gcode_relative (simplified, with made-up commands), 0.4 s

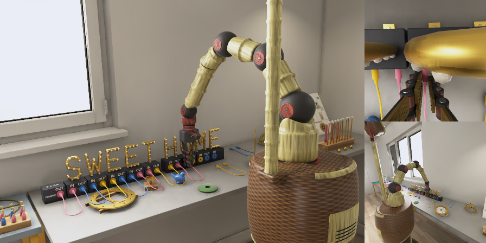R 657 71 46, 4 0 -100, 1 -100 0, 10. Base. Camera -816 1037 671, 82 -52 -22, -54 -84 -3

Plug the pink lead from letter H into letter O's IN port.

G91 G1 X11.4 Y0.6 Z2.5 A0.0 B0.0 C0.0 S0.3
